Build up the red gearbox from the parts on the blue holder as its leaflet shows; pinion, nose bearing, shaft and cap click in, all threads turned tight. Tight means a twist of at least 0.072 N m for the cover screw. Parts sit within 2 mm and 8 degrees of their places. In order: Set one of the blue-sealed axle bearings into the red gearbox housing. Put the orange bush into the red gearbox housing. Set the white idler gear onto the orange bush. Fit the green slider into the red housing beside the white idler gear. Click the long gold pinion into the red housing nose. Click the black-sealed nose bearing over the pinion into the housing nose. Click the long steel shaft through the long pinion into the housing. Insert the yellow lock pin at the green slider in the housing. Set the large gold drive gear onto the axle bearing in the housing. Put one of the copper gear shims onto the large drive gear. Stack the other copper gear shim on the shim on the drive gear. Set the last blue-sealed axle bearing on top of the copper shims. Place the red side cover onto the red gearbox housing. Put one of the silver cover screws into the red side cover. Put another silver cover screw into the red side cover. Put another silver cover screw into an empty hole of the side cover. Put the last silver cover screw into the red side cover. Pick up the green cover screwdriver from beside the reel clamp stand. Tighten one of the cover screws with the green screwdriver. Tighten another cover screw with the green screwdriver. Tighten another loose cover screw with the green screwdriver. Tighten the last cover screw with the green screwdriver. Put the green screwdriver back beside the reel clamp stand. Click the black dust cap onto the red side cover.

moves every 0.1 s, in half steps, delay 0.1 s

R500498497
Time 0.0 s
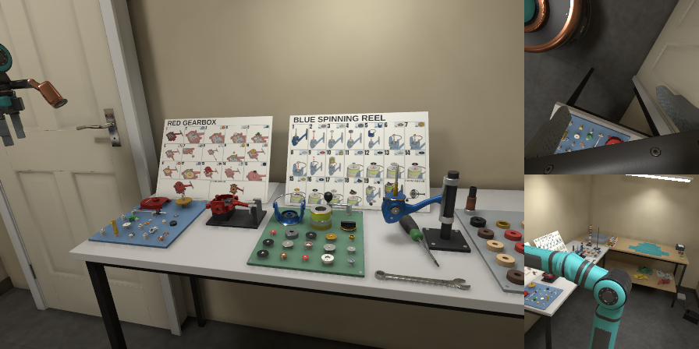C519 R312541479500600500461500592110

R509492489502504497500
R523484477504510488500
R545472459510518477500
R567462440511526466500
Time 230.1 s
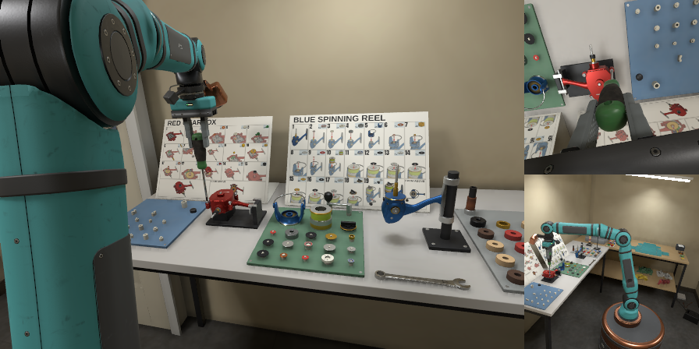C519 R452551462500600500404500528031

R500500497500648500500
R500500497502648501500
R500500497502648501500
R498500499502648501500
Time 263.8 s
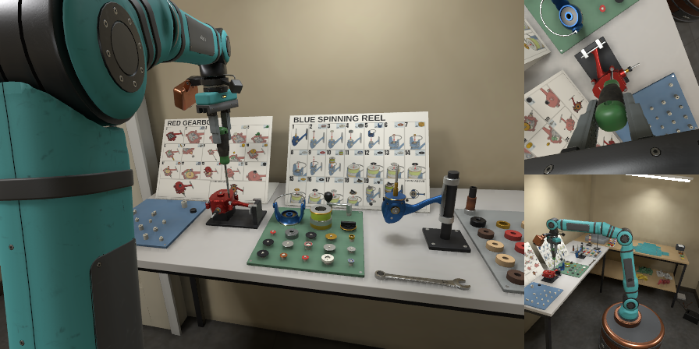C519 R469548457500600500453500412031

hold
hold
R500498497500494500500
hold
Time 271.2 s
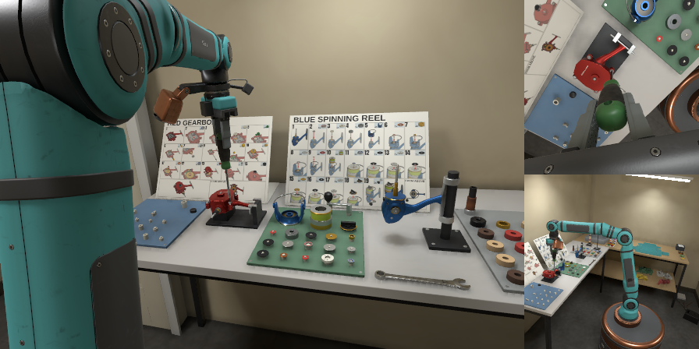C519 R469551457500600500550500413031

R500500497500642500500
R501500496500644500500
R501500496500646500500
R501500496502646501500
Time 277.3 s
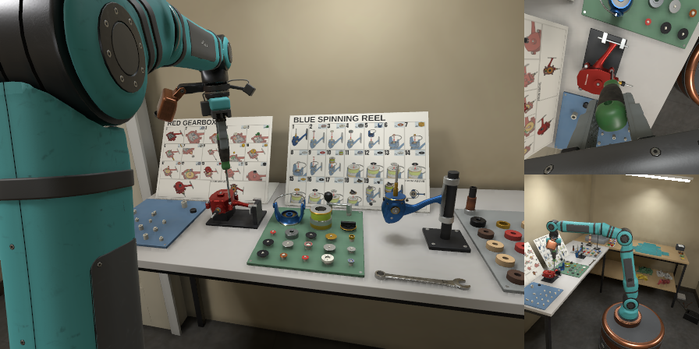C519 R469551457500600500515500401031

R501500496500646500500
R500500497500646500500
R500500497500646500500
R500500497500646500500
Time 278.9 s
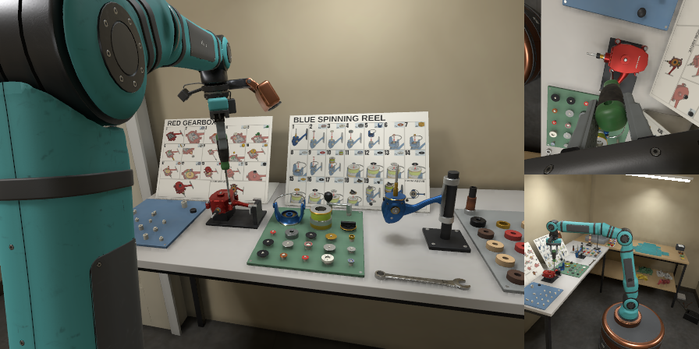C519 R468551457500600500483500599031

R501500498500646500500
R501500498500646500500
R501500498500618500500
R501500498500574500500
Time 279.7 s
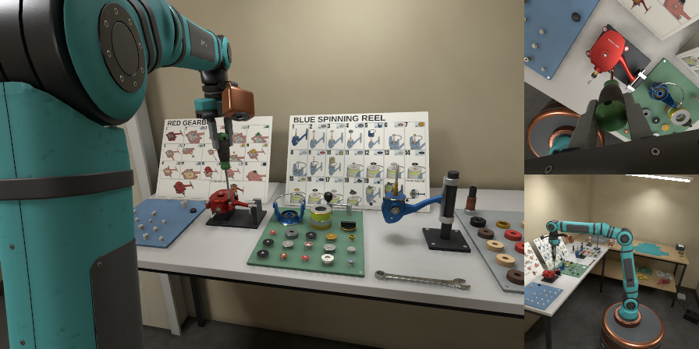C519 R468551457500600500582500557031

hold
R501494498
R501490498500492500500
R501490498500454500500
R500492497500412500500
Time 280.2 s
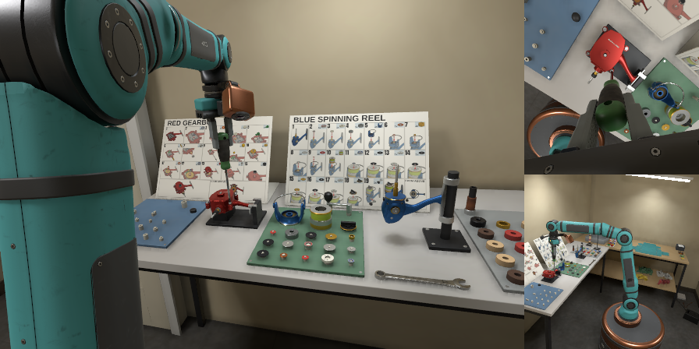C519 R469551457500600500581500559031

R500496497500378500500
R500498497502362501500
R500498497503358500500
R501496496503356500500
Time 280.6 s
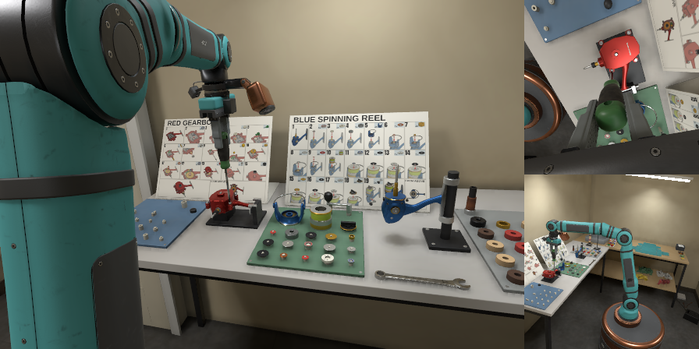C519 R468551457500600499529501596031

R501496496501356498500
R501496496500354500500
R500496497500354500500
R500496497500354500500
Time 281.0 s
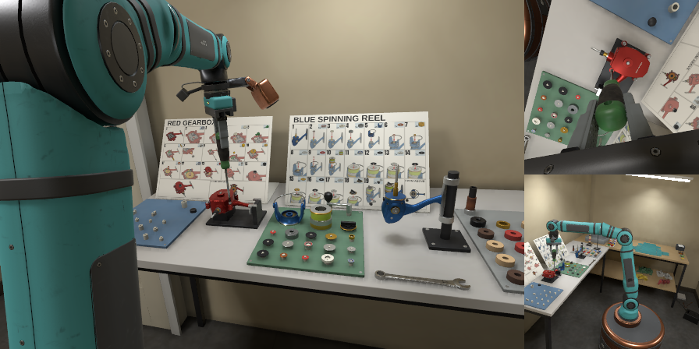C519 R468551457500600500452501588031

R501496496502354501500
R502498497502354501500
R502498497502354501500
R502498497500356500500
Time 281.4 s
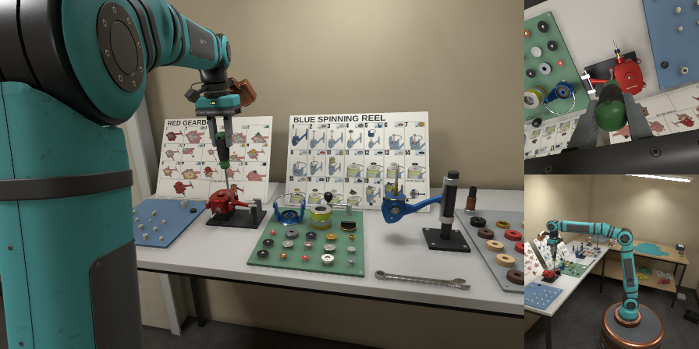C519 R468551457500600500403500526031

R502496497500356500500
R501496498500354500500
R501496498499354502500
R501498498499354502500
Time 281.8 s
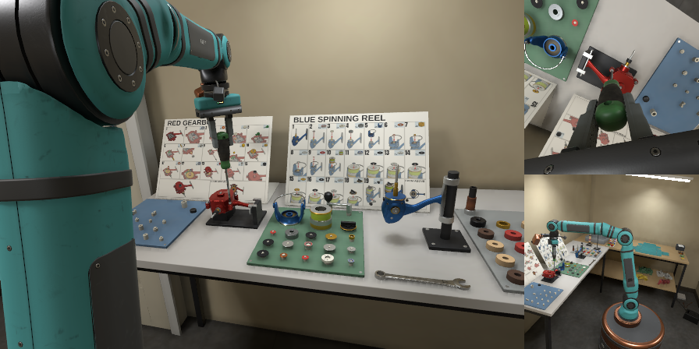C519 R469551457501600500414501448031

R501498498500354500500
R501498498500354500500
R501496498500354500500
R501496498498356499500
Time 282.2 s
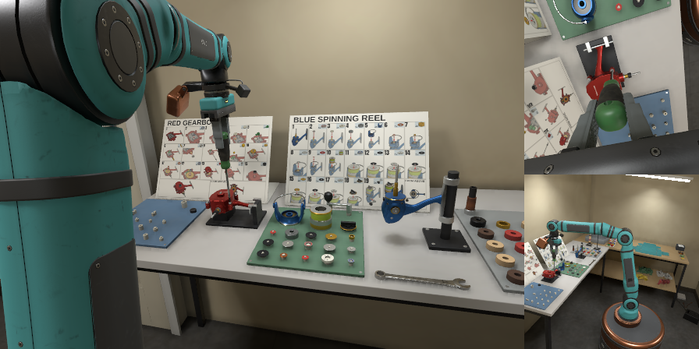C519 R469551457500600501478501402031

R501496498498356499500
R501498498498358499500
R501500498500390500500
R501504498
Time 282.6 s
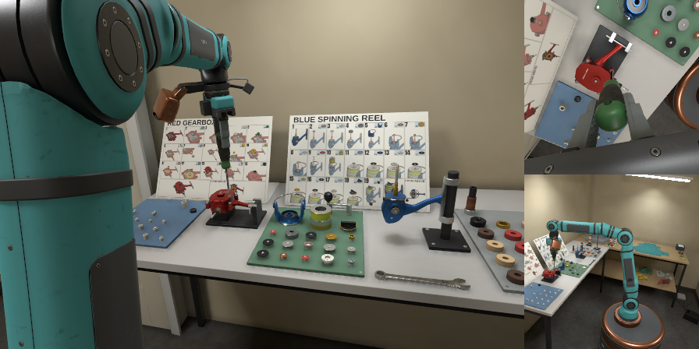C519 R469551457500600501554500416031

R500504497500506500500
R500502497500570500500
R500502497500614500500
R501500498500636500500
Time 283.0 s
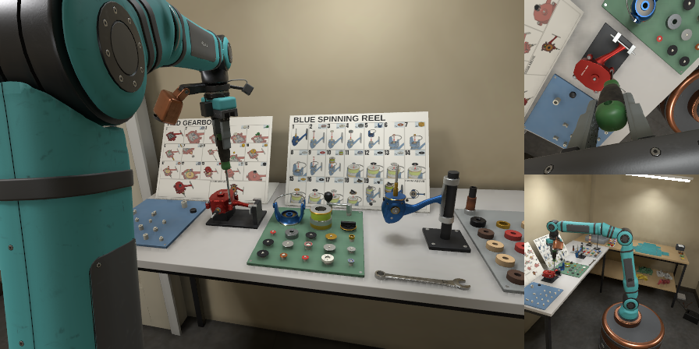C519 R469551457500600500550500413031

R502500497500642500500
R501500496500646500500
R501500496500646500500
R500500497500646500500
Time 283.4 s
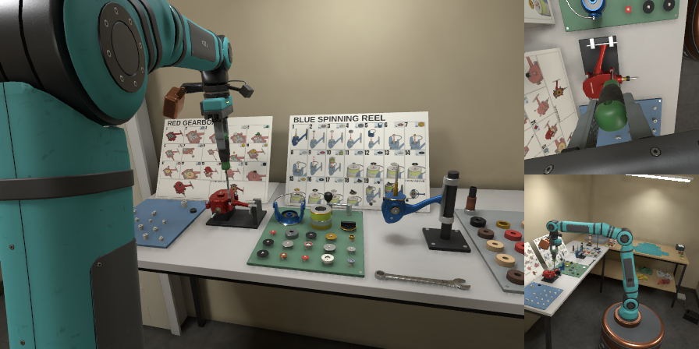C519 R469551457500600500475500403031

R500500497500646500500
R498500496500646500500
R498500496501646498500
R498500496501646498500
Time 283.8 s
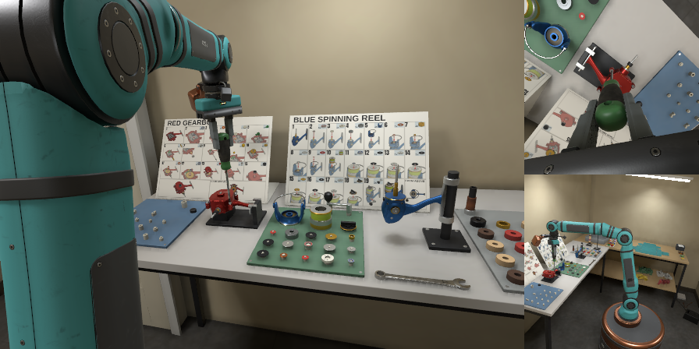C519 R469551457500600500413500451031

R500500497500648500500
R500500497500648500500
R500500497500646500500
R498500499500646500500
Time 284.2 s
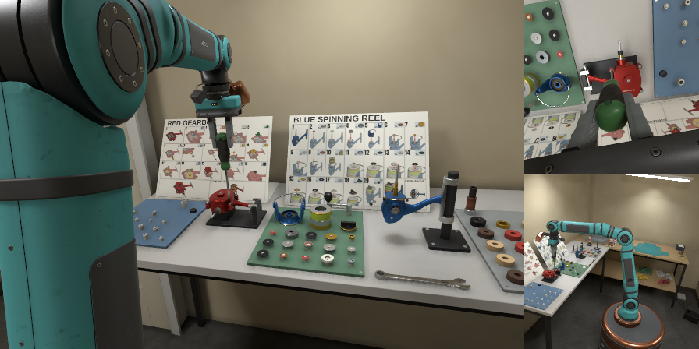C519 R469551457500600500404500529031

R498500499500646500500
R500500500500646500500
R500500500500646500500
R500500500500646500500
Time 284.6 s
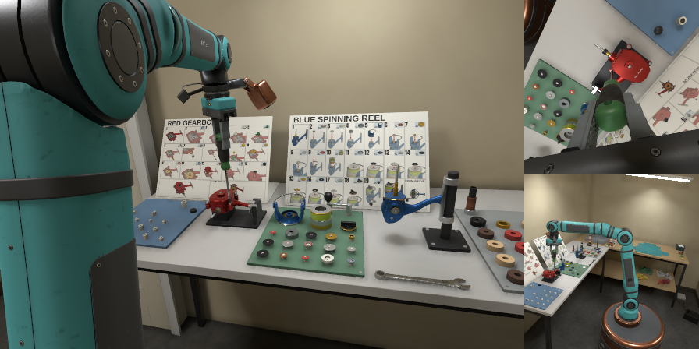C519 R468551457500600500454500589031

R500500500500648500500
R500500500500648500500
R501500498500646500500
R501500498500646500500
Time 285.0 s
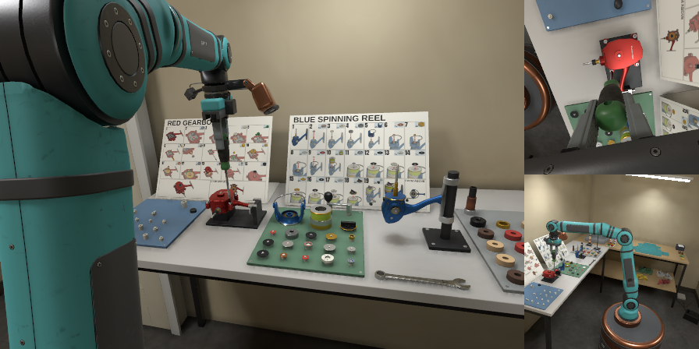C519 R468551457500600500533500595031

R501500498500618500500
R501500498500576500500
hold
hold
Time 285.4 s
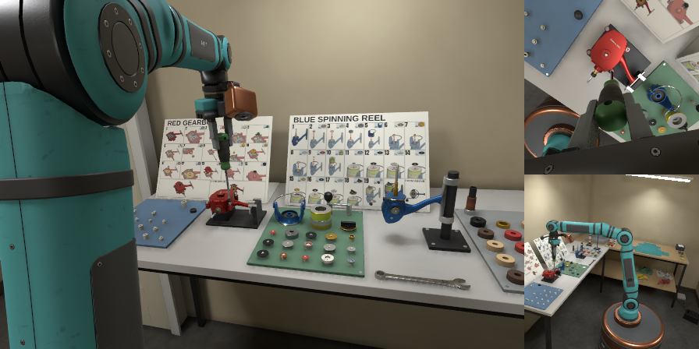C519 R468552457500600500580500560031

hold
hold
hold
R500494497
R500490497501492498500
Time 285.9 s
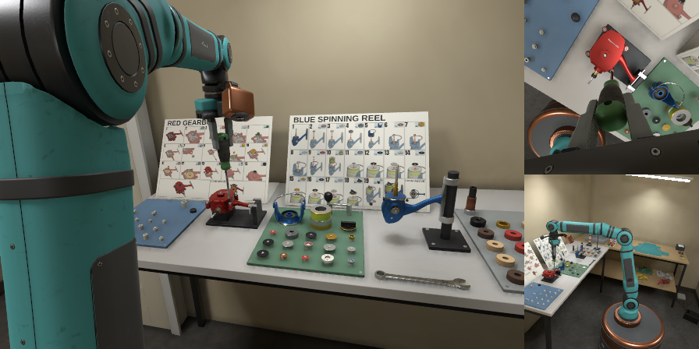C519 R469552457500600500582500557031

R500490497501454498500
R500492497500412500500
R500496497500378500500
R501498498500364500500
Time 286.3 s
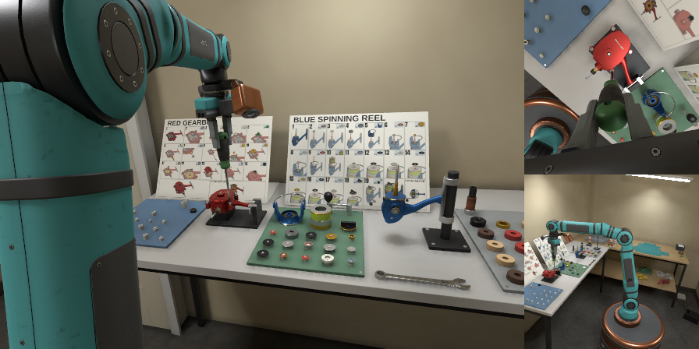C519 R468551457500600500563500578031

R500496497502358501500
R501496496502356501500
R501496496502354501500
R501498496501354498500
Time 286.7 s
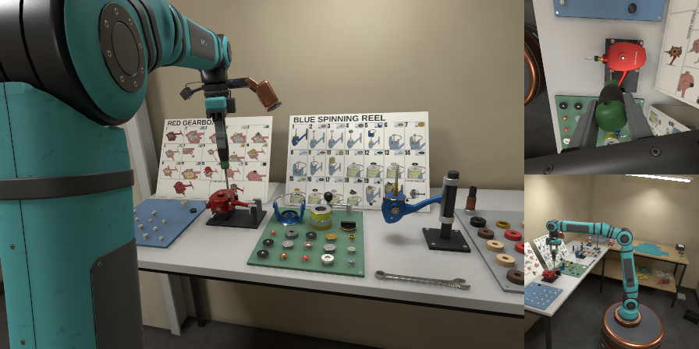C519 R468551457500600500490500599031

R500498497501354498500
R500496497500356500500
R502496497500356500500
R502496497500354500500
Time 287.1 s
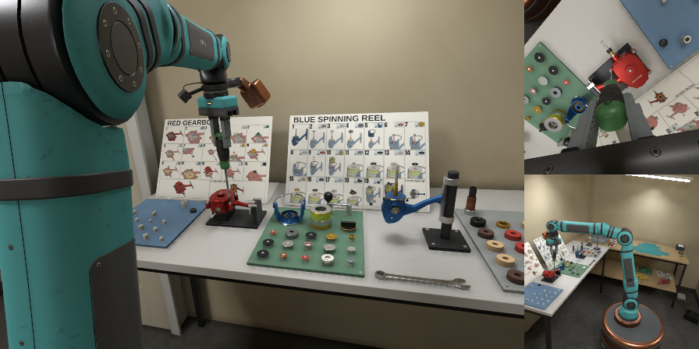C519 R468551457501600500421501562031

R502498497502354501500
R502496497502354501500
R502496497499354502500
R501496498499354502500
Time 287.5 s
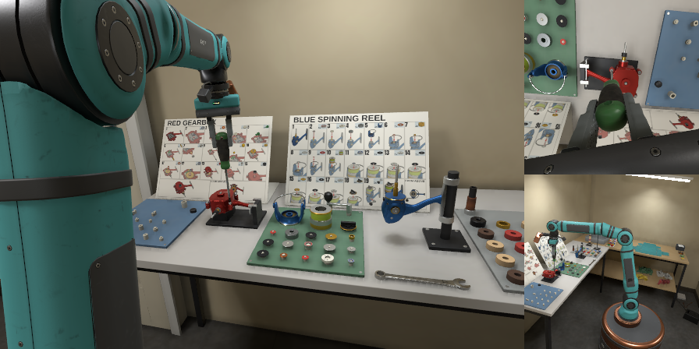C519 R469551457501600500401501486031

R501498498500354500500
R501498498500356500500
R501498498500356500500
R501496498499354502500
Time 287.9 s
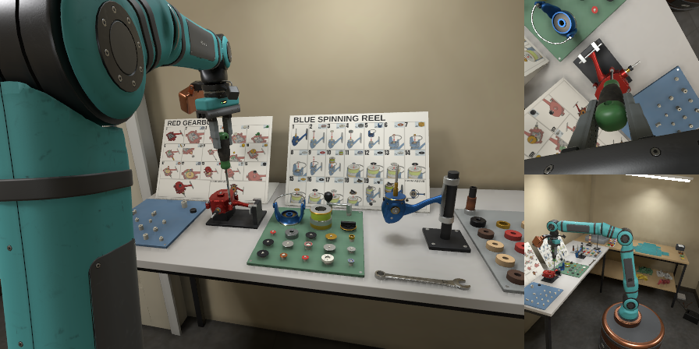C519 R469551457501600501441501419031

R501498498499354502500
R501496498498354499500
R501496498498354499500
R501496498498358499500
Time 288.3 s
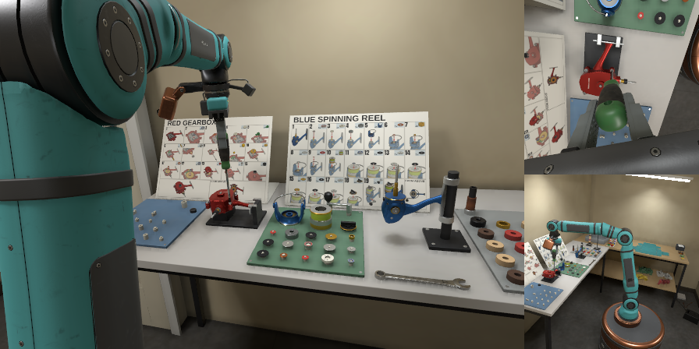C519 R469551457500600500518500402031

R501500498500390500500
R501504498500438500500
R500504497500508500500
R500502497500570500500
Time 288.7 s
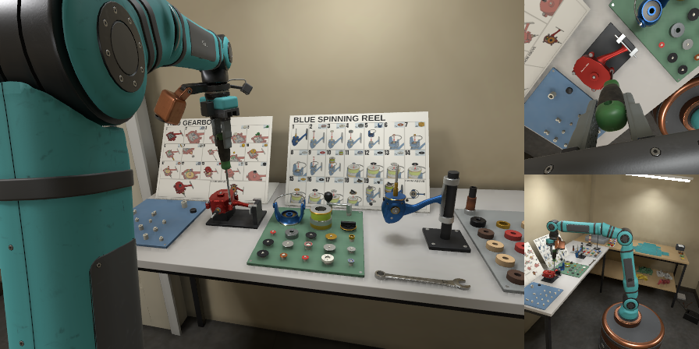C519 R469551457500600500567500425031

R500502497500614500500
R500500497500634500500
R501500496500642500500
R501500496500644500500
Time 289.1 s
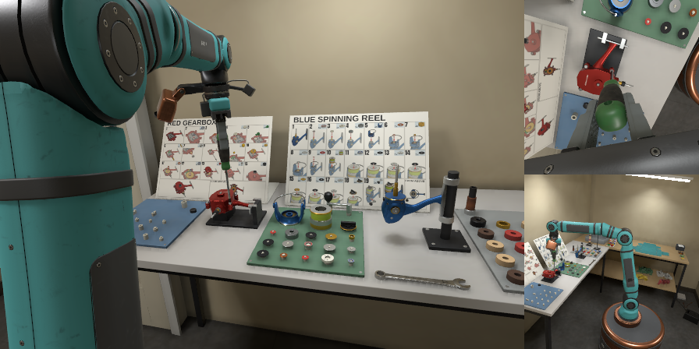C519 R469552457500600500514500401031

R501500496500646500500
R501500496500646500500
R500500497500646500500
R500500497500646500500
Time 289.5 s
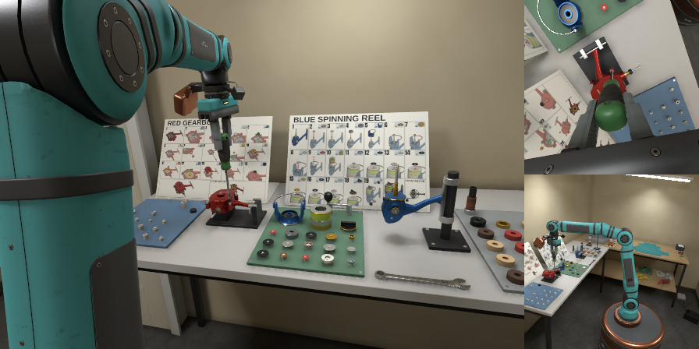C519 R469552457500600500439500421031

R500500497500646500500
R500500497500646500500
R498500496500646500500
R498500496501646498500
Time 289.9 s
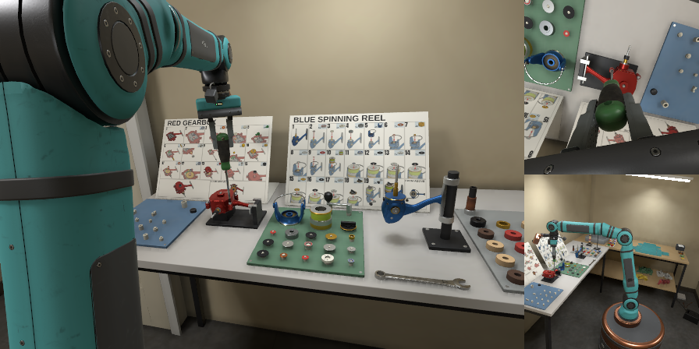C519 R469552457500600500401500489031

R498500499501646498500
R498500499500646500500
R500500500500646500500
R500500500500646500500
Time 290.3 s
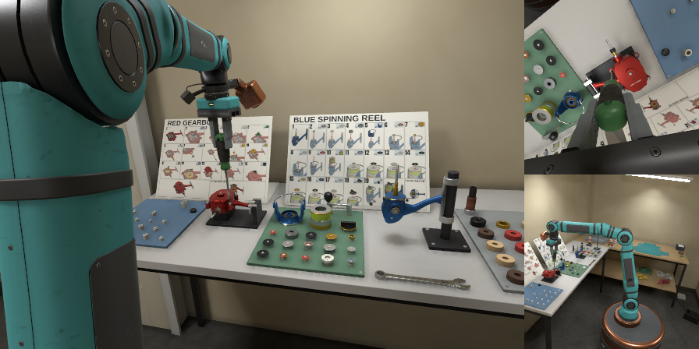C519 R468552457500600500423500564031

R500500500500646500500
R500500500500646500500
R501500498500646500500
R501500498501646498500
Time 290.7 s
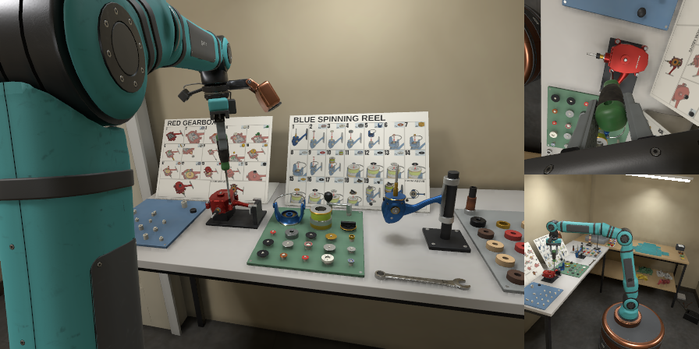C519 R468552457500600500493500600031

R501500498501644498500
R501500498500644500500
R501500498500618500500
R501500498500574500500
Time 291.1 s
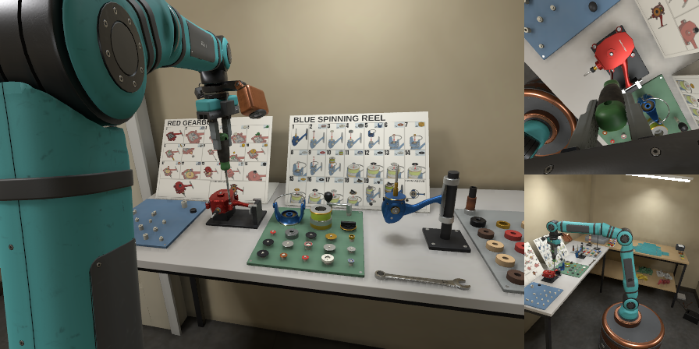C519 R468552457500600500567500575031

hold
R501500498500512500500
hold
hold
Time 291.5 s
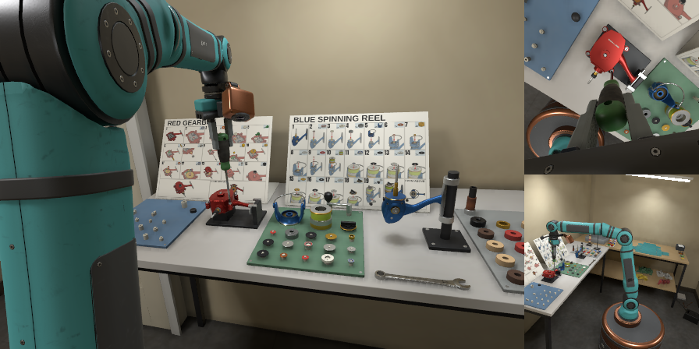C519 R468552457500600500582500557031

hold
R501496498
R501492498500492500500
R500490497500454500500
R500492497501412498500
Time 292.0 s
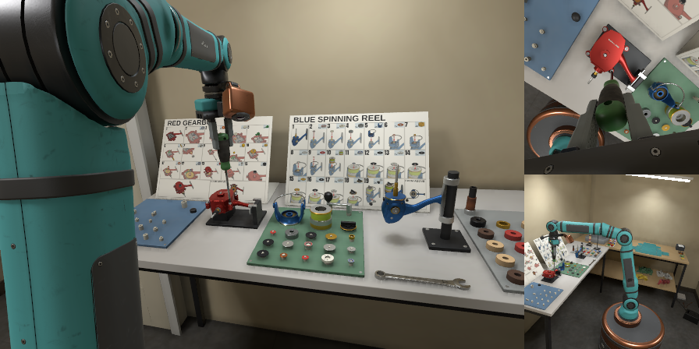C519 R469551458500600499581500559031

R500494497503378500500
R500496497502364501500
R500496497500358500500
R501496496500356500500
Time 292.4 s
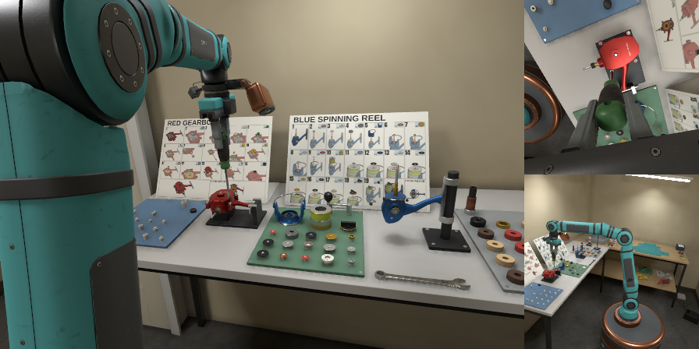C519 R468551457500600500530500596031

R500496497501354498500
R501496496500354500500
R501498496502354501500
R502498497502354501500
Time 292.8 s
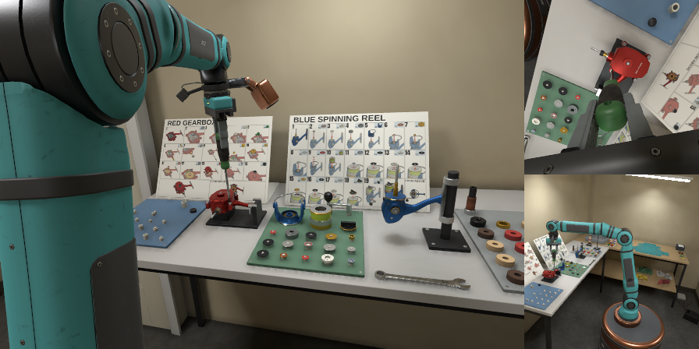C519 R468551457500600499452501588031

R502498497502354501500
R502496497500354500500
R501496496500356500500
R500496497500356500500
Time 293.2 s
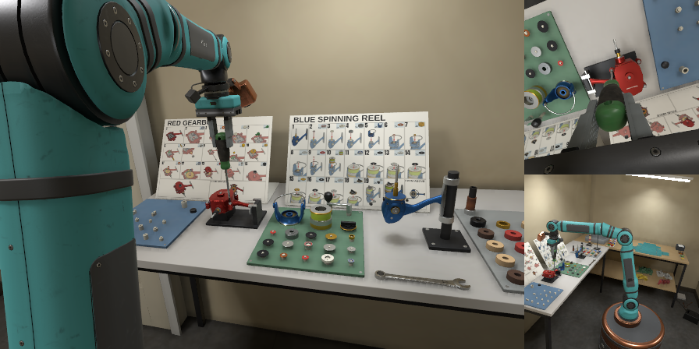C519 R469551457500600500403501526031

R501498498500354500500
R501498498500354500500
R502498497499354502500
R502496497499354502500
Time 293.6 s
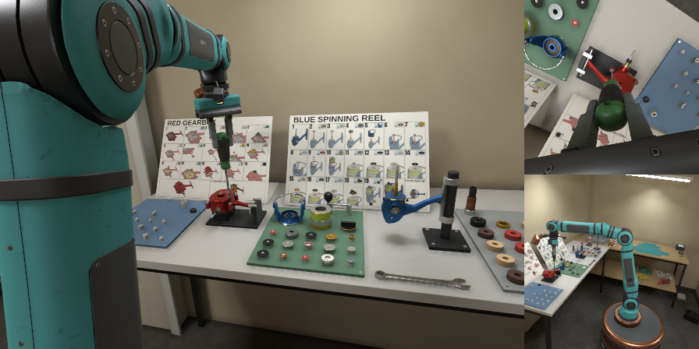C519 R468551457501600500414501448031

R502496497499354502500
R501496498500354500500
R501496498500356500500
R500498500500356500500
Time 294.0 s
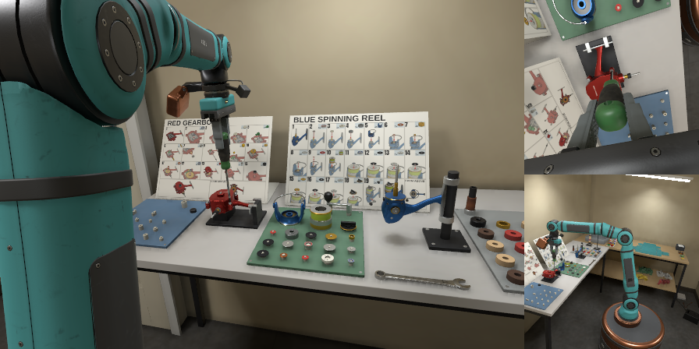C519 R469551457500600500478501402031

R500498500498356499500
R500498500498358499500
R501500498498390499500
R501504498
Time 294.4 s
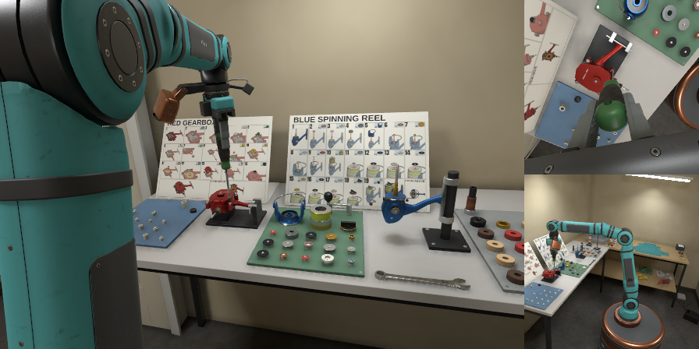C519 R469551457501600501554500416031

R501504498499506502500
R501502498500570500500
R501500496500614500500
R501500496500636500500
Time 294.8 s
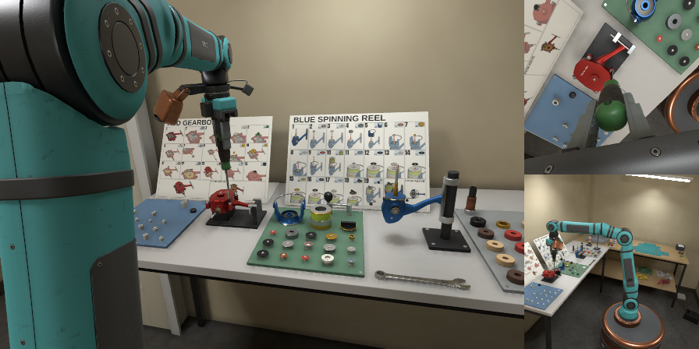C519 R469552457500600500550500413031

R501500496500644500500
R501500496500646500500
R500500497500646500500
R500500497500646500500
